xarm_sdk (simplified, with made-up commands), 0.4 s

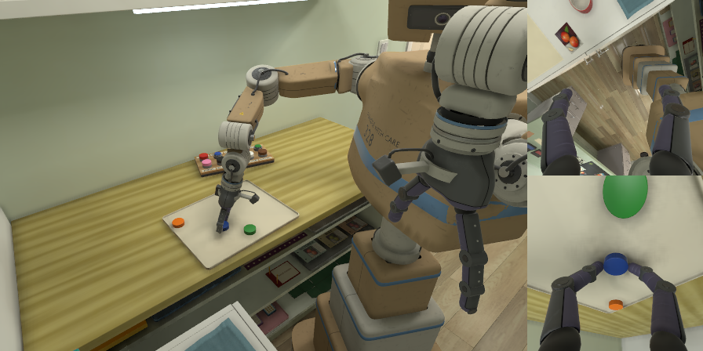R 475 -186 22, 24 -9 -97, 35 94 0, 36, tips 0 -25 147, 0 27 147. L 224 343 369, 0 0 -100, 0 -100 0, 126, tips 0 75 146, 0 -74 147. Base. Camera 465 595 661, -13 -84 -52, -98 17 -3
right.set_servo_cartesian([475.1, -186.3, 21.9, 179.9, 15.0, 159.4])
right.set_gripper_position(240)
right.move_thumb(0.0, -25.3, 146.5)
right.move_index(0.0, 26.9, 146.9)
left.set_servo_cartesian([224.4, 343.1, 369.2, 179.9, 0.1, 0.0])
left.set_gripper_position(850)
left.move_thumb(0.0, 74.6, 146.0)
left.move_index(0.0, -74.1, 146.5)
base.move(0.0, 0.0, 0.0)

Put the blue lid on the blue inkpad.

right.set_servo_cartesian([474.7, -199.4, 60.8, 180.1, 14.9, 159.5])
right.set_gripper_position(121)
right.move_thumb(0.0, -18.4, 143.5)
right.move_index(0.0, 15.7, 143.8)
left.set_servo_cartesian([224.6, 343.1, 369.3, 179.9, 0.1, 0.0])
